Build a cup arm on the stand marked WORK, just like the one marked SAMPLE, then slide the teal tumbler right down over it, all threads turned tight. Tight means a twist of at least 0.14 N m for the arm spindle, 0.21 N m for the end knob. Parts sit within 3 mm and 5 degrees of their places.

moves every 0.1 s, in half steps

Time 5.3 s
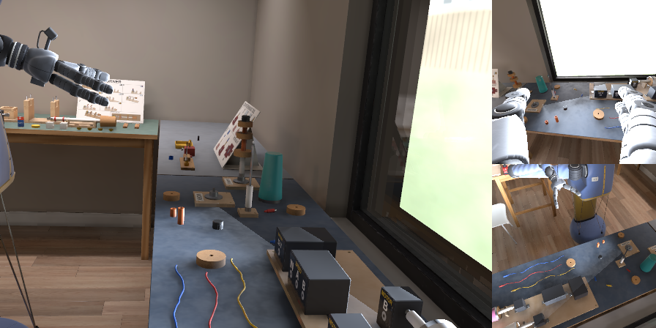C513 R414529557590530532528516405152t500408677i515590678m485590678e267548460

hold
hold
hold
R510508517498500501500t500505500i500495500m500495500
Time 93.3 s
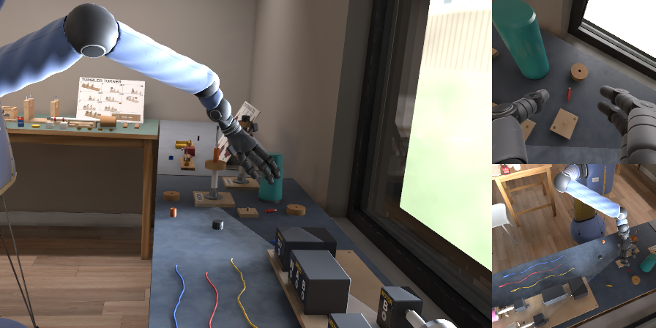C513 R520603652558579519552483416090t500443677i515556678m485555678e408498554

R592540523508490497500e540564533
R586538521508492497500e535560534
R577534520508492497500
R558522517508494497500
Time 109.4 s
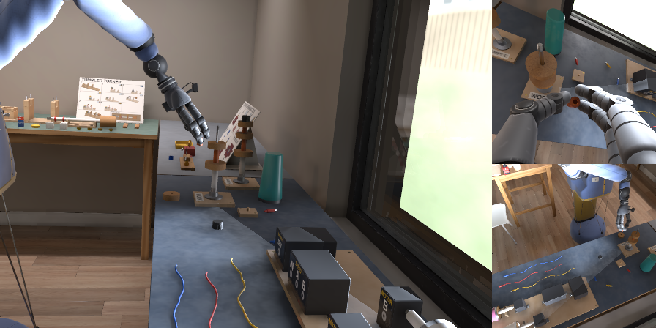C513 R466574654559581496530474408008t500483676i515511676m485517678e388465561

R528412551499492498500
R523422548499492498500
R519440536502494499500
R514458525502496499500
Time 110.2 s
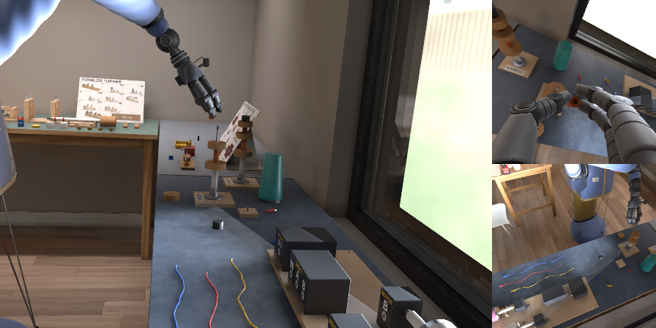C513 R473553666559581500536474410008t500483676i515511676m485517678e385459568

hold
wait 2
R507502520497500500500
R516510538493500500500
R521518552490500500500
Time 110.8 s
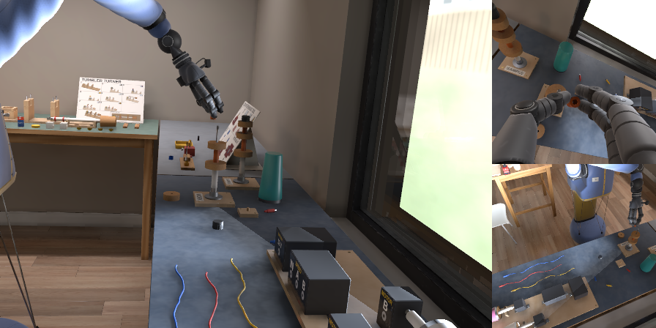C513 R475555670559581499536472411008t500483676i515511676m485517678e387460573

R521520552492500499500e520504573
R512520533
R502518513
R497516500499500498500
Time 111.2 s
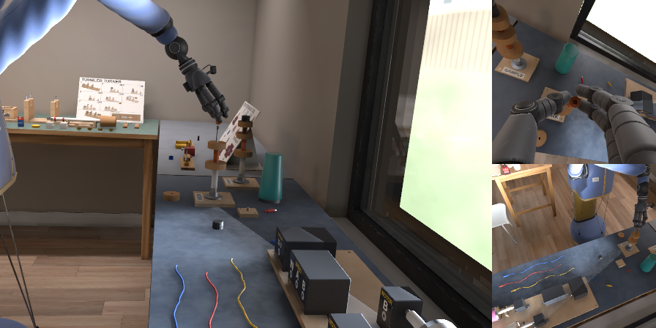C513 R479560677559581495536469412008t500483676i515511676m485517678e390460583

R497518500
R498526504
R498540504
R498550501
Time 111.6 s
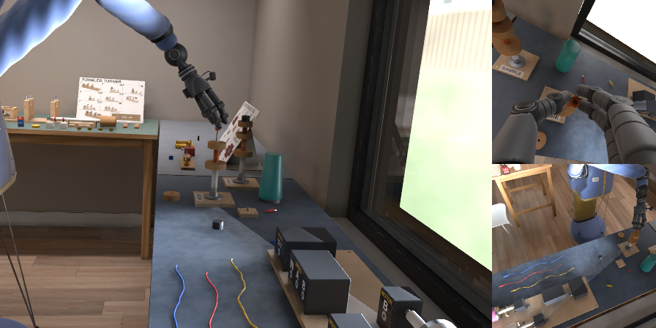C513 R478566677559580495536468412008t500483676i515511676m485517678e393463584

R498550501
R498538501
R497526502
R497510502
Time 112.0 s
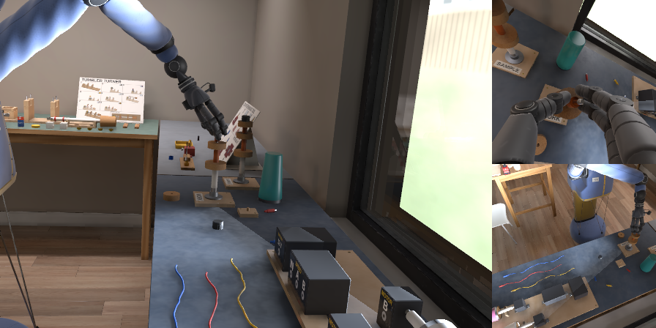C513 R479575677559580495536468412008t500483676i515511676m485517678e396467585

Rm500491497
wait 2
Rt500502499m500495498
Rt500499500m500499500
Rt500498500i500502500m500502500
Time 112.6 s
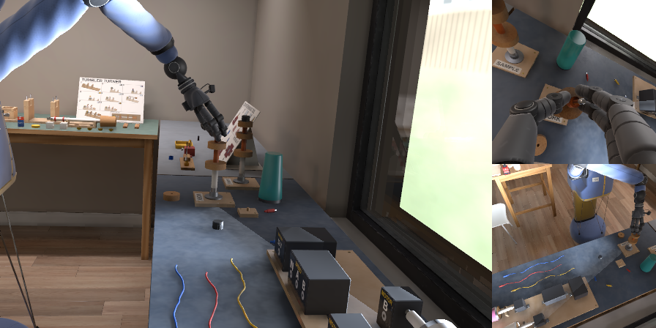C513 R478575677559580495536468412009t500482676i515511676m485517678e396467585

Rt500497500i500503500m500503500
Rt500496500i500505500m500504500
Rt500491501i500510501m500508500
Rt500480501i500519502m500515500
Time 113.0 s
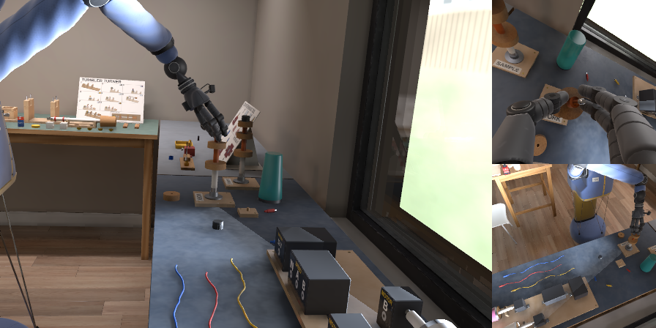C513 R479575677559580495536468412021t500478675i515518676m485523678e396467585

Rt500469500i500526502m500521500
Rt500459499i500529501m500525500
Rt500459497i500523500m500520499
Rt500485500
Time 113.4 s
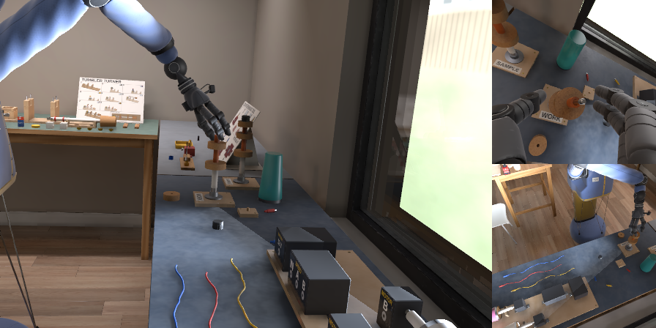C513 R479575677559580495536468412092t500435674i515549678m485549678e396467585

Rt500504502m500506500
R496494501t500512503
R493492500
R488484501
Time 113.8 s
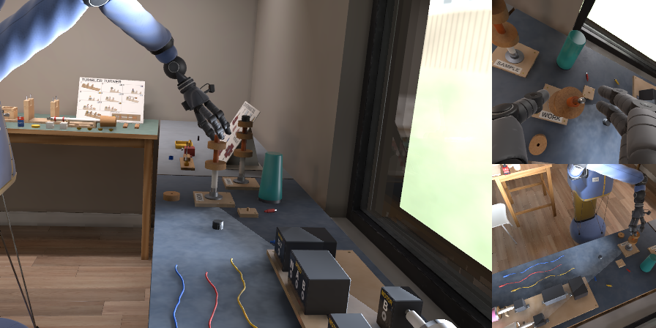C513 R478575677559580495536468412086t500444677i515552678m485553678e396467585

R481474504
R466462505e481478494
R447452502500500500500e470470487
R433474500504498502500e479482476
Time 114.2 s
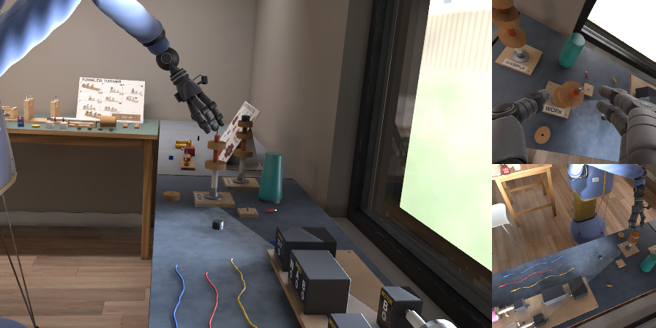C513 R470567677559580496536469412085t500445677i515552678m485553678e391462583

R432526496507498502500e502508466
R438572491510498503500e521530464
R441592492509496506500e528540467
R443590490509496506500e529542468
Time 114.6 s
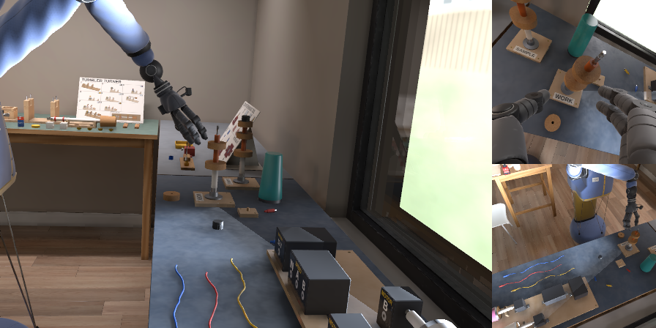C513 R459579676558581501538474411085t500445677i515552678m485553678e393465577

R441588492511496504500e530544470
R441588492511496504500
R443590490511496504500
R446588491510498503500
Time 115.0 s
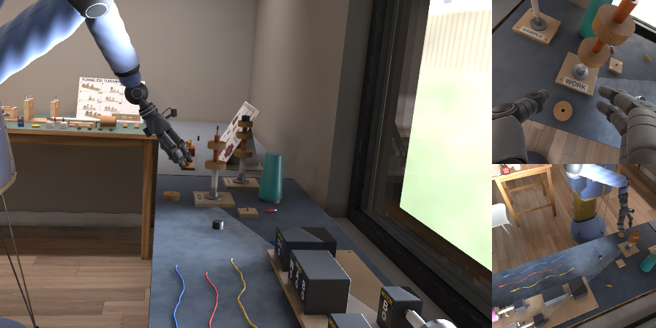C513 R445601673556583510541483411085t500445677i515552678m485553678e399474572

R448580491510498503500e528550484
R456564495507498502500e524542485
R468546497505498504500e519534486
R480526497504498502500
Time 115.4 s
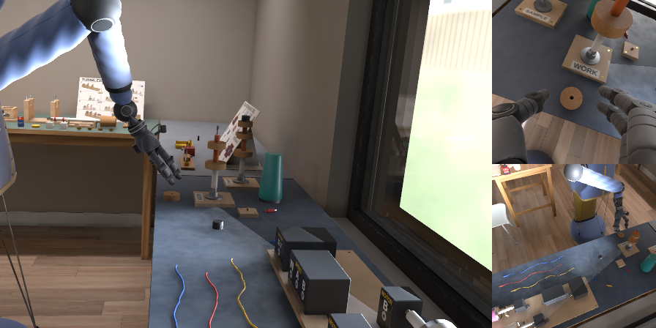C513 R438613672554583514542487410085t500445677i515552678m485553678e404482571

hold
hold
hold
hold
hold
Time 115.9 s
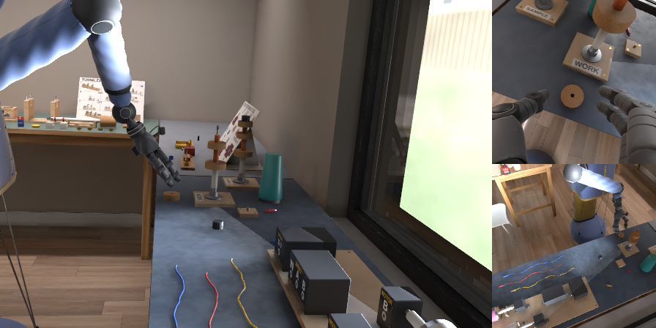C513 R437614672554583515543488410085t500445677i515552678m485553678e405483570

R505514504t500508500i500491501m500492500
R511532504t500511500i500488501m500488500
R515544506t500511500i500488500m500488500
R515546506t500512500i500488500m500488500
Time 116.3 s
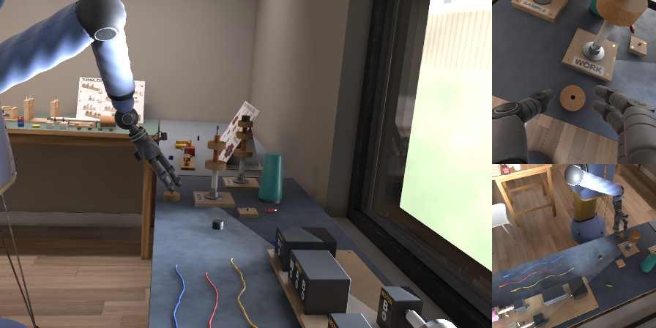C513 R439619672554583515543489410069t500453677i515544679m485545678e408488571

R511540504t500512500i500489500m500488500e518532511
R504530502t500503499i500497499m500497499
R500514503t500506499i500494499m500494499
R498504501t500510497i500493498m500491498
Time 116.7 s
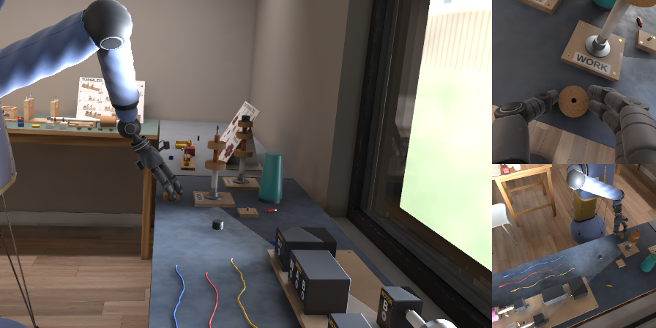C513 R441627673554583515543488410051t500462677i515534678m485537678e411492573

Rt500511497i500492498m500490498
Rt500511498i500494499m500489498
Rm500488498
Ri500498500
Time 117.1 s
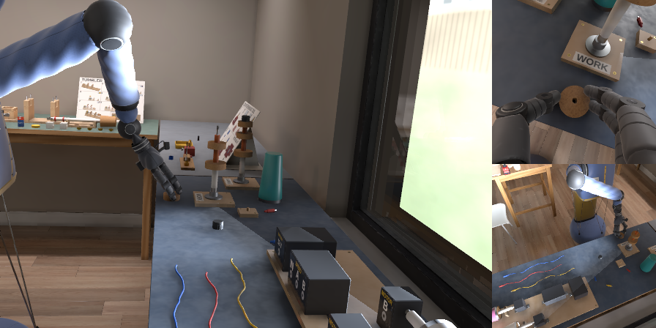C513 R441627673554583515543488410044t500465676i515526676m485537678e411492573

Rt500509498
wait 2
R498476501
R500452503
R505424504
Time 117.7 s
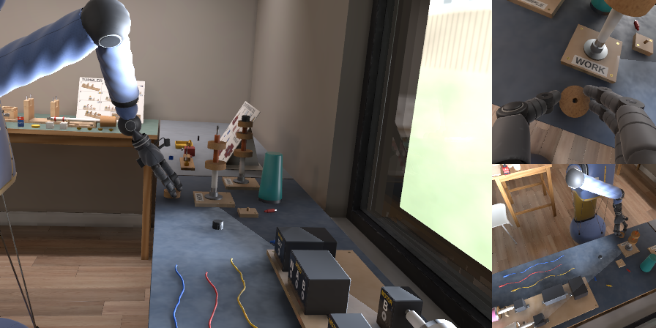C513 R442623673554583515543489410044t500465676i515525676m485537678e409490571

R512406503e463450478
R522394503497502500500
R532390506499504498500
R536394505500504500500
